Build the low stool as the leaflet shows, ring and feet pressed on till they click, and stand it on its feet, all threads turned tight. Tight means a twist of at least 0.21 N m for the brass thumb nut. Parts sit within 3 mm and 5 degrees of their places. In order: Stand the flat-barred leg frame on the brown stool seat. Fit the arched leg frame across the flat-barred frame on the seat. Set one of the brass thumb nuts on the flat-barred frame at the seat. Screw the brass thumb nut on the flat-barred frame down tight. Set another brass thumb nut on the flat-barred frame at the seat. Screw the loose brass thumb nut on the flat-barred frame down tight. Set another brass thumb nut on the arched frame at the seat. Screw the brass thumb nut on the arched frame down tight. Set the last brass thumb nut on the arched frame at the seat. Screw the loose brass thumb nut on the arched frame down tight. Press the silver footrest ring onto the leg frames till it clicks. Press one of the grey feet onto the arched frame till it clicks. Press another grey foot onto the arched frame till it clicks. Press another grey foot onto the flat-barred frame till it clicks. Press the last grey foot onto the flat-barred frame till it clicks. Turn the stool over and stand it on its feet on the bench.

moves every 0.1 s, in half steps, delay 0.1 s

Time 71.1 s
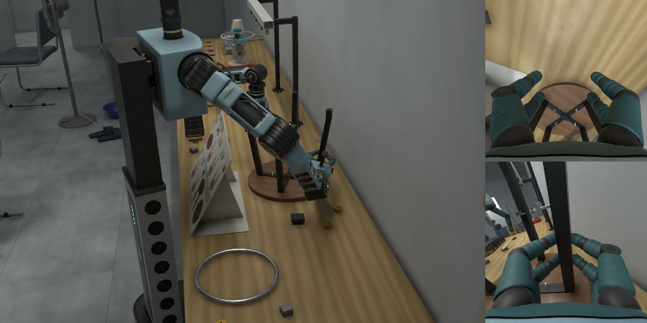C528 R559732691519498598595525482012t519483629i519512629m481515629r481486628e518671605 L504725750500600500588500547070t518543631i519457631m481457631r481543631e436681784

hold
R500498500
hold
hold
R498498500
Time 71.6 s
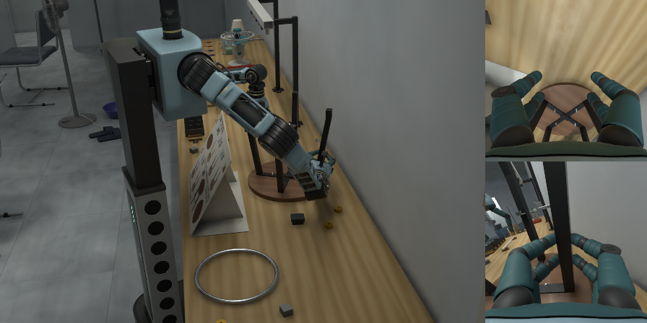C528 R559732691519498598595525482012t519483629i519511629m481514629r481486629e518671605 L504725750500600500588500547070t518543631i519457631m481457631r481543631e436681784

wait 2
Rt500532482i499456451m499454444r499545462
R498500498500500498500t500517493i499472481m499468479r499526486
Rt500499500i500501500m500501500r500499500
Rt500498500i500502500m500502500r500498500
Rt500496500i500504500m500504500r500496500
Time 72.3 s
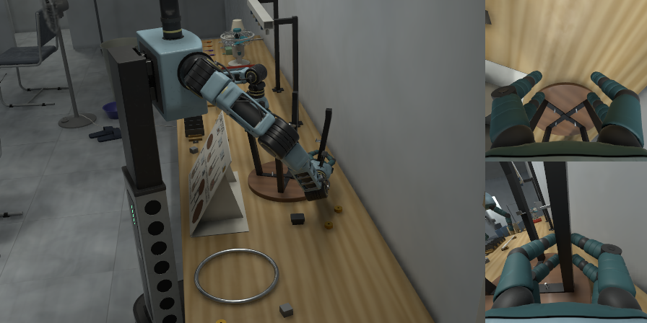C528 R559732691519498598596524482016t518481629i519513629m481516629r481484629e518671605 L504725750500600500588500547070t518543631i519457631m481457631r481543631e436681784

Rt500492501i500511501m500509501r500492501
Rt500490501i500514501m500511501r500489501
Rt500494501i500511501m500508501
Rt500499501i500506501m500504501r500495501
R494498483t500498501i500505501m500504501r500496501
